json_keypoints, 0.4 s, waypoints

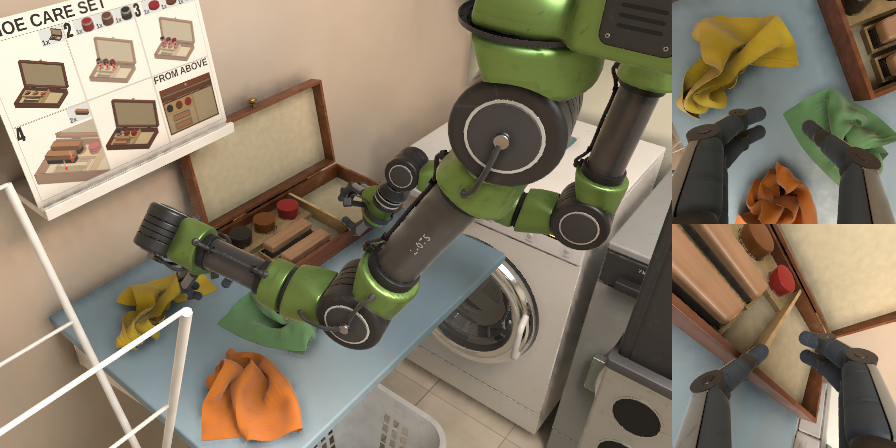R 610 -132 969, 84 -16 -51, 39 -47 79, 33, tips 0 -26 146, 12 25 146, -12 25 146. L 619 261 993, 33 -17 -93, -47 -88 0, 39, tips 0 29 146, 12 -28 147, -12 -28 147. Base. Camera -179 808 1815, 53 -61 -59, -75 -66 -1
{"right": {"points": [509.2, -112.0, 1031.2, 599.7, -119.2, 948.4, 620.6, -144.3, 990.6], "thumb": [0.0, -25.8, 145.6], "index": [11.5, 24.6, 146.4], "middle": [-11.5, 24.7, 146.3]}, "left": {"points": [579.8, 282.2, 1104.4, 605.4, 235.2, 993.0, 633.1, 287.7, 993.0], "thumb": [0.0, 28.9, 145.7], "index": [11.5, -27.7, 146.5], "middle": [-11.5, -27.6, 146.7]}, "base": [0.0, 0.0, 0.000]}

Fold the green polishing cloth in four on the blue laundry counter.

{"right": {"points": [497.7, -84.6, 1033.0, 584.8, -87.2, 946.3, 596.9, -130.0, 976.4], "thumb": [0.0, -26.3, 146.1], "index": [11.5, 24.9, 146.5], "middle": [-11.5, 25.1, 146.4]}, "left": {"points": [579.8, 282.5, 1104.5, 605.4, 235.2, 993.1, 633.2, 288.1, 993.2], "thumb": [0.0, 28.8, 145.9], "index": [11.5, -28.1, 146.6], "middle": [-11.5, -28.2, 146.7]}}
